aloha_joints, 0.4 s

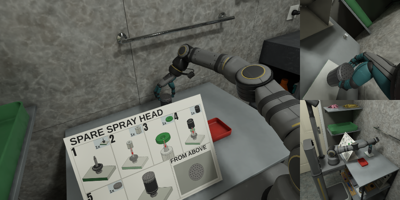R joints 26 79 72 37 -34 75 -73, 632 39 129, 0 0 -100, 24 97 0, 52, tips 12 7 105, 17 72 105, 3 72 106. Torso joints 588. Base. Camera 9 337 575, 79 -28 -55, -39 -91 -10
[0.453, 1.370, 1.257, 0.640, -0.587, 1.317, -1.266, 0.65, 0.012, 0.007, 0.105, 0.017, 0.072, 0.105, 0.003, 0.072, 0.106, 0.588, 0.000, 0.000, 0.000]

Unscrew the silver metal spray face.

[0.679, 1.072, 1.075, 1.288, -0.675, 0.690, -0.424, 0.80, 0.013, 0.001, 0.105, 0.017, 0.078, 0.105, 0.004, 0.077, 0.106, 0.589, 0.000, 0.000, 0.000]
